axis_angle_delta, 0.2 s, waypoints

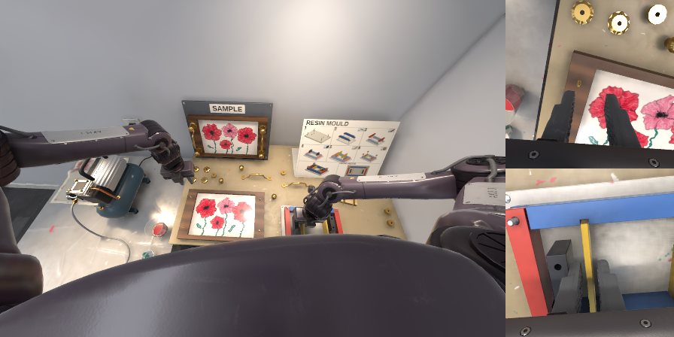R 276 -246 51, 0 0 -100, -17 -99 0, 15. L 482 230 144, 0 0 -100, 0 -100 0, 30. Base. Camera 123 -9 790, 51 -7 -86, -13 -99 0

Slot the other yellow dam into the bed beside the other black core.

right position: 0.0 0.0 0.0; gripper: 2.0
left position: 0.0 0.0 0.0
base: 0.0 0.0 0.0
